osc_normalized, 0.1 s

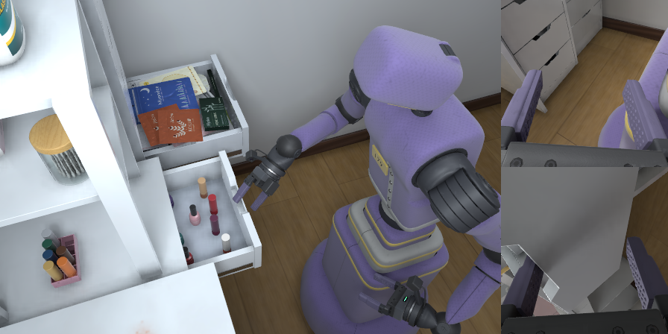R 379 -142 657, 75 34 -57, -60 0 -80, 68. L 154 144 579, 54 -81 -21, -84 -50 -24, 68. Camera 557 444 1610, -19 -58 -80, -95 32 -1

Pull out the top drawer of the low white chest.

[-0.119, -0.004, 0.001, 0.042, -0.006, 0.045, -1.00, 0.000, 0.000, 0.000, 0.000, 0.000, 0.000, -1.00]
